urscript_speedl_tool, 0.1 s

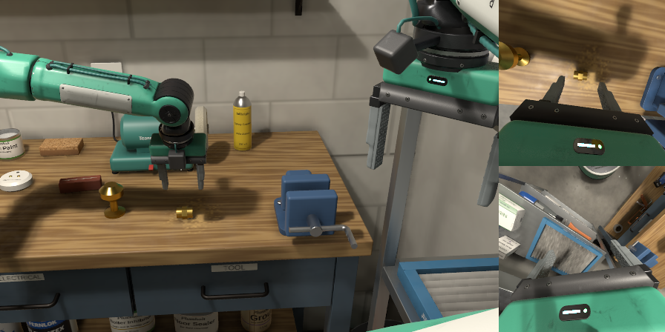R 188 236 437, 0 100 0, -75 0 66, 110. L -146 503 891, -1 97 23, 100 0 1, 66. Camera 597, 0 46 89, 100 0 0

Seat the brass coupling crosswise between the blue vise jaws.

speedl(in_tool([0.000, 0.000, 0.000, 0.00, 0.00, 0.00]), a=5) # right
rq_move(0) # right
speedl(in_tool([-0.003, 0.006, 0.009, 0.05, 0.06, -0.04]), a=5) # left
rq_move(102) # left
